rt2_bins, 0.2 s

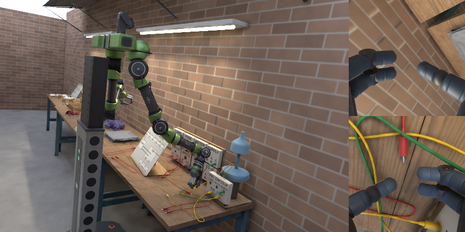R 450 -462 51, 1 -2 -100, 92 38 0, 23, tips 0 -21 129, 12 20 130, -12 20 130. L 360 504 420, 75 -1 -66, -48 69 -55, 24, tips 0 21 130, 12 -20 131, -12 -20 131. Base. Camera -576 -1691 808, 54 82 -19, 84 -52 13

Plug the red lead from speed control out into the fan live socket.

0 124 135 118 112 121 118 220 128 128 129 128 128 128 128 128 128 128 128 128 128 128 128 207 128 128 128 128 128 128 128 128 128 128 128 128
